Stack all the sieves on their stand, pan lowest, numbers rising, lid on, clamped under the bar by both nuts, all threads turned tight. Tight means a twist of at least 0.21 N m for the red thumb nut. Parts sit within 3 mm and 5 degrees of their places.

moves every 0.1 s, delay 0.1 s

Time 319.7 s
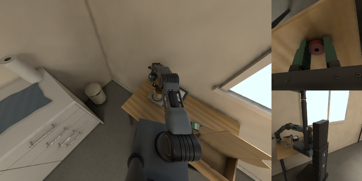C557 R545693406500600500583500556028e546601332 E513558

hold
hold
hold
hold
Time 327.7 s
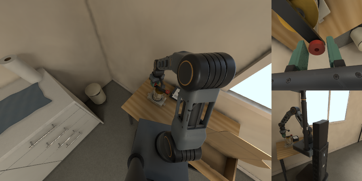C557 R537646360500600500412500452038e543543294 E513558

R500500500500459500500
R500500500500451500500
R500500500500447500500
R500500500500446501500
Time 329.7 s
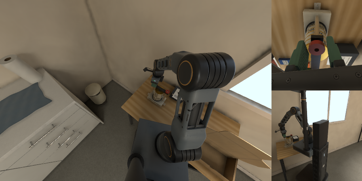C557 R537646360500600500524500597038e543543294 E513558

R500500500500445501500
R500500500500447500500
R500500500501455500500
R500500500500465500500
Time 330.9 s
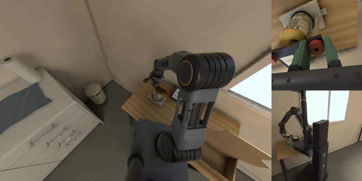C557 R537646360500600500435500576029e543543294 E513558

hold
hold
hold
R500500500500514500500
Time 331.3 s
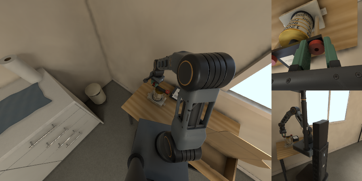C557 R537646360500600500435500576029e543543294 E513558

R500500500500529500500
R500500500500541500500
R500500500500549500500
R500500500500554500500
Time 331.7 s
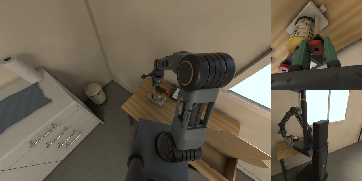C557 R537646360500600500487500599029e543543294 E513558

R500500500500555500500
R500500500500554500500
R500500500500554499500
R500500500499554499500
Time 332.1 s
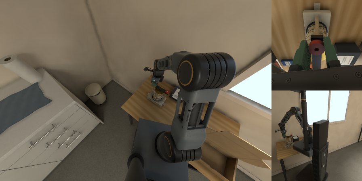C557 R537646360500600500571500570029e543543294 E513558

R500500500500554500500
R500500500500555500500
R500500500500555500500
R500500500500554500500
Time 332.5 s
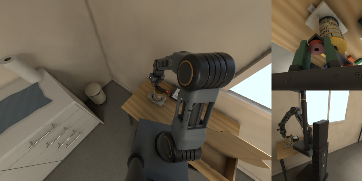C557 R537646360500600500600500506029e543543294 E513558

R500500500500554500500
R500500500500555500500
R500500500499555500500
R500501500499554500500
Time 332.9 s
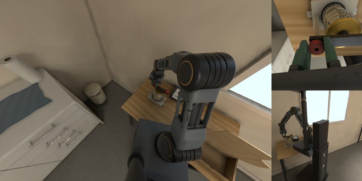C557 R537646360499600500572500431029e543543294 E513558

R500501500500554499500
R501501500500554499500
R500501500499554500500
R500501500499555500500
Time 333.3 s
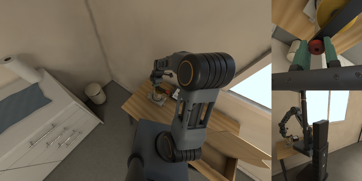C557 R538646360500600500499500400029e543543294 E513558

R500501500499555500500
R500501500499554500500
R500501500499553500500
R500500500499545500500
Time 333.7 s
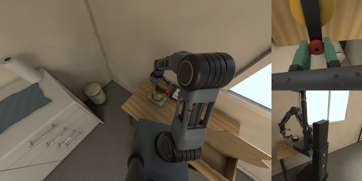C557 R537646360500600500427500432029e543543294 E513558

R500500500499535500510
R500500500500520500509
hold
hold
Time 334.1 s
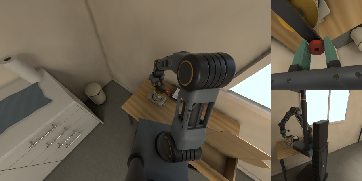C557 R537646360500600500409500460030e543543294 E513558

hold
hold
R501500500500498500500
R500500500500487500500
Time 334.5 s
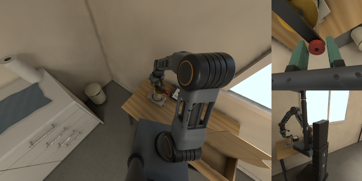C557 R538646360500600500409500458038e543543294 E513558

R500500500500473500500
R500500500500459500500
R500500500500450500500
R500500500500446500500
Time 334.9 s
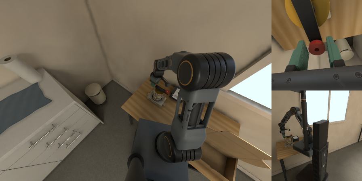C557 R537646360500600500446500416038e543543294 E513558

R500500500500446500500
R500500500500446500500
R500500500500446501500
R500500500500446501500
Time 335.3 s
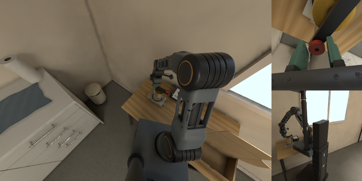C557 R537646360500600500534500406038e543543294 E513558

R501500500500445500500
R500500500500445500500
R500500500500446500500
R500500500500446500500
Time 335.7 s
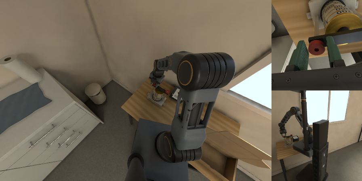C557 R538646360500600500587500451038e543543294 E513558

R500500500500446500500
R500500500500446501500
R500500500500446501500
R500500500500445500500
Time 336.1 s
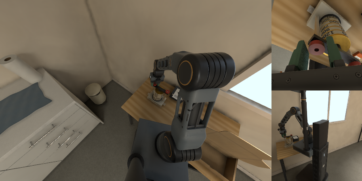C557 R537646360500600500595501530038e543543294 E513558

R500500500500445500500
R500500500500446500500
R500500500500446500500
R500500500500446501500
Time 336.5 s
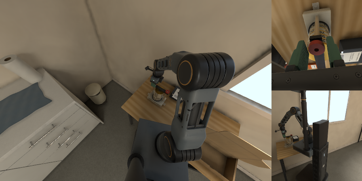C557 R537646360500600500533500594038e543543294 E513558

R500500500500446501500
R501500500501446500500
R500500500501447500500
R500500500500454500500
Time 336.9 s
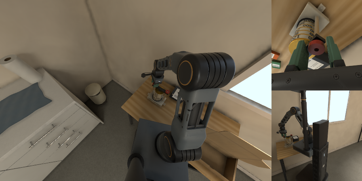C557 R537646360500600500464500593038e543543294 E513558

R500500500500465500500
R500500500500481500500
R500499500500494500500
hold
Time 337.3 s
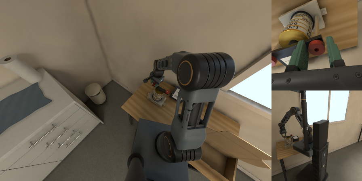C557 R537646360500600500435500576038e543543294 E513558

R500500500500500500476
hold
hold
hold
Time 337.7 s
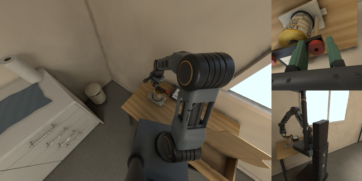C557 R537646360500600500435500576035e543543294 E513558

hold
hold
hold
hold
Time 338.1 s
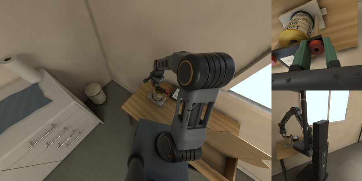C557 R537646360500600500435500576028e543543294 E513558

R500500500500514500500
R500500500500529500500
R500500500500541500500
R500500500500549500500
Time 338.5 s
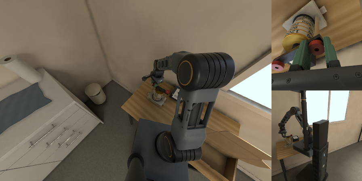C557 R537646360500600500468500595028e543543294 E513558

R500500500500554500500
R500500500500555500500
R500500500500554500500
R500500500500554500500
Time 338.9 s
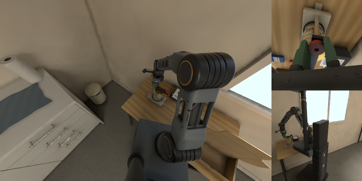C557 R537646360500600500556500583028e543543294 E513558

R500500500500554500500
R500500500499554500500
R500500500499555500500
R500500500499555500500
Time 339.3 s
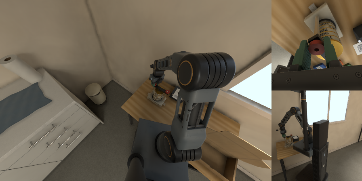C557 R537646360500600500597500526028e543543294 E513558

R500500500499554500500
R500500500499554500500
R500500500500555499500
R500500500500555499500
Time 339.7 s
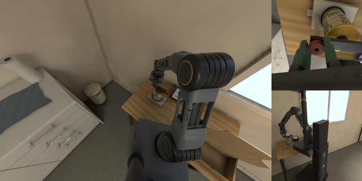C557 R537647360500600500585501447028e543543294 E513558

R500500500499554500500
R500500500499554500500
R500500500499554499500
R501500500499554499500
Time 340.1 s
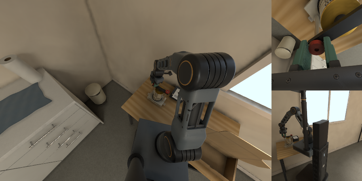C557 R537647360500600500509500400028e543543294 E513558

R501500500499555500500
R500500500499555500500
R500500500499554500500
R500500500499553500500
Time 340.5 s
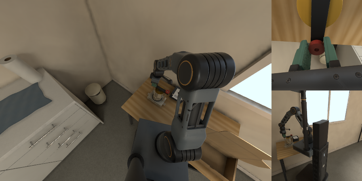C557 R537647360500600501442500419028e543543294 E513558

R500500500499545500500
R500500500499535500510
R500500500499520500500
hold
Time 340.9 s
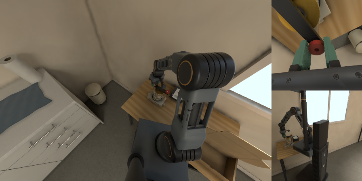C557 R537647360500600500409500459029e543543294 E513558

hold
R500500500500498500500
R501500500500486500500
R500500500500472500500
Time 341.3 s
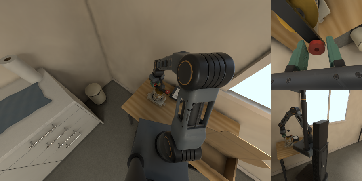C557 R538647360500600500415500447038e543543294 E513558

R500500500500459500500
R500500500500451501500
R500500500500447501500
R500500500500446500500
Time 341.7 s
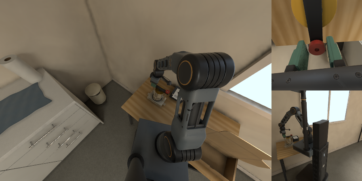C557 R537647360500600500463500407038e543543294 E513558

R500500500500445500500
R500500500500445501500
R501500500500446501500
R500500500501446500500
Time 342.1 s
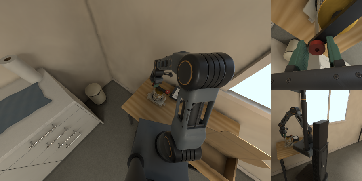C557 R537647360500600500543500410038e543543294 E513558

R500500500501446500500
R500499499500446500500
R500500500500446500500
R500500500500445500500
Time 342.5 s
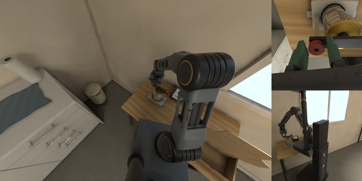C557 R537647360500600500598500480038e543543294 E513558

R500500500500445500500
R500500500500446500500
R500500500500446500500
R500500500500446500500
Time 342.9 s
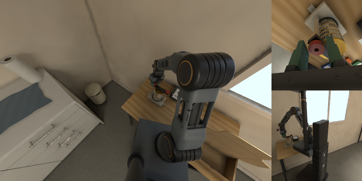C557 R537647360500600500581500558038e543543294 E513558

R500500500500446500500
R500500500500446500500
R500500500500445500500
R500500500500445501500
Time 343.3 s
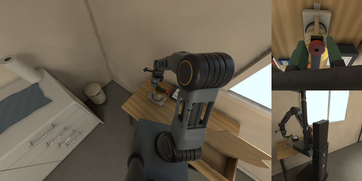C557 R537647360500600500513500599038e543543294 E513558

R500500500500446501500
R501500500500448500500
R500500500500455500500
R500500500500465500500
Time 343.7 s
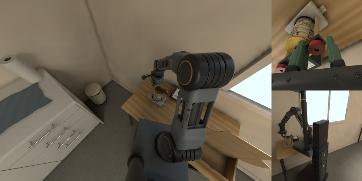C557 R537647360500600500450500587038e543543294 E513558

R500499500500480500500
hold
R500500500
R500500500500500500475
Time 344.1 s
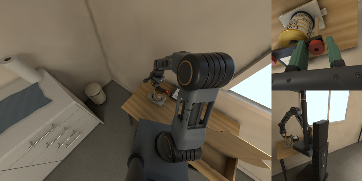C557 R537647360500600500435500576038e543543294 E513558

hold
R500500500
hold
hold
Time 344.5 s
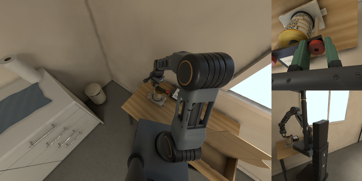C557 R537647360500600500435500576029e543543294 E513558

hold
hold
hold
R500500500500521500500
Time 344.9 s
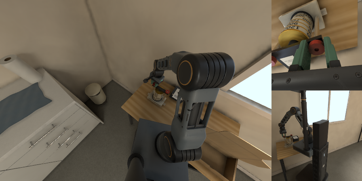C557 R537647360500600500438500579029e543543294 E513558

R500500500500542500500
R500500500500549500500
R500500500500549499500
R500500500500549499500
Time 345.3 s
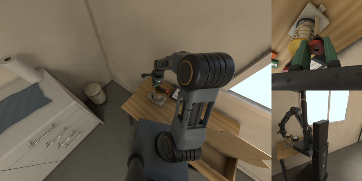C557 R537647360500600500497500600029e543543294 E513558

R500500500500549500500
R500500500500549500500
R500500500500549500500
R500500500500549500500
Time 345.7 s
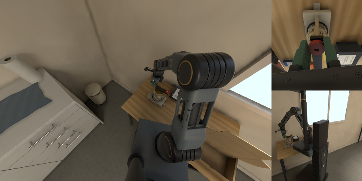C557 R537647360500600500565500576029e543543294 E513558

R500500500500549500500
R500500500500549500500
R500500500499549500500
R500500500499550500500
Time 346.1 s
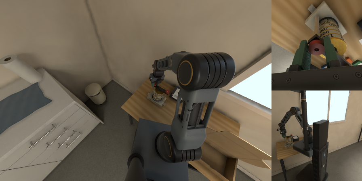C557 R537647360500600500599500512029e543543294 E513558

R500500500500550500500
R500500500500549499500
R500501500500549499500
R500501500500549500500
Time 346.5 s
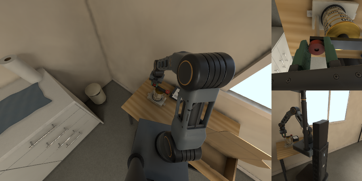C557 R537647360500600500575500434029e543543294 E513558

R500501500499548500500
R500500500499540500500
R500500500500533500500
R500500500500529499500
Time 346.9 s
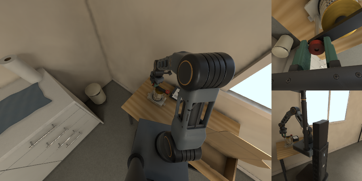C557 R537647360499600500532500405029e543543294 E513558

R500500500500528499500
R500500500499528500500
R500500500499528500500
R500500500500528500500
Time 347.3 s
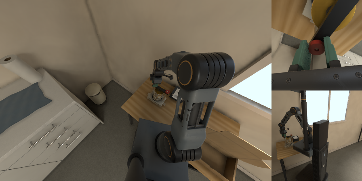C557 R537647360500600500491500400029e543543294 E513558

R500500500500529500500
R500500500500529500500
R501500500500528500500
R501500500500521500500
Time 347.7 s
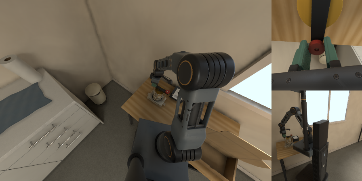C557 R537647360500600500451500413029e543543294 E513558

R500500500500514500500
R500500500500495500500
hold
hold
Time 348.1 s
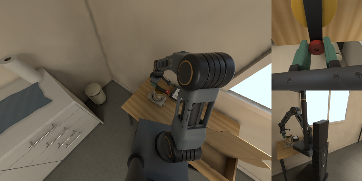C557 R537647360500600500448500414028e543543294 E513558

hold
hold
R500500500500512500500
R500500500500524500500
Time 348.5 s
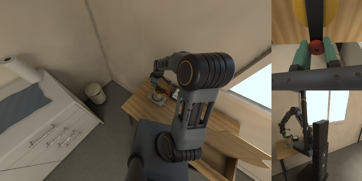C557 R537647360500600500443500418028e543543294 E513558

R500500500500527500500
R500500500500524500513
R501500500499515500500
hold
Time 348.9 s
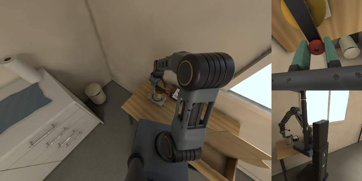C557 R537647360500600500421500439029e543543294 E513558

R500500500500502499500
hold
hold
hold
